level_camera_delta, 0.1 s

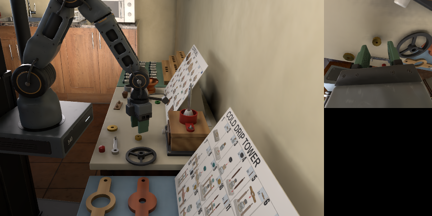R -69 486 912, 1 100 -1, 52 -1 -85, 46. Base. Camera 547, 1 41 91, 100 -3 0

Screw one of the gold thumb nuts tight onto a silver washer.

R495506501501499501500 B500500500
